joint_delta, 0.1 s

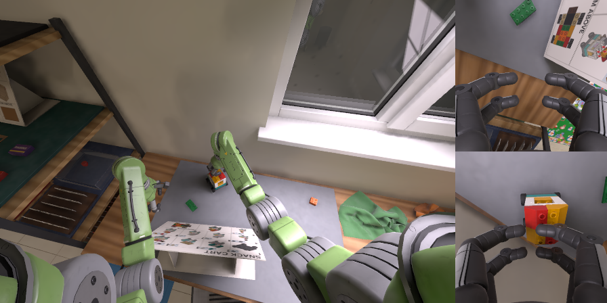R joints -23 14 33 52 144 111 50, 570 9 143, 12 6 -99, -45 89 0, 12, tips 18 -14 131, 18 14 131, -18 14 131, -18 -14 131. L joints 15 -30 62 77 55 -141 44, 407 287 180, 0 0 -100, -100 -9 0, 34, tips 19 25 130, 18 -25 131, -18 -25 130, -18 24 130. Torso joints 826. Base. Camera 108 -3 885, 61 -3 -79, -5 -100 0

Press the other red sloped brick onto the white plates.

R500498497502503495502499t500500500i500500501m500500500r500500500 L500501500500500500500500t500500500i500499500m500500500r500500500 B500500500
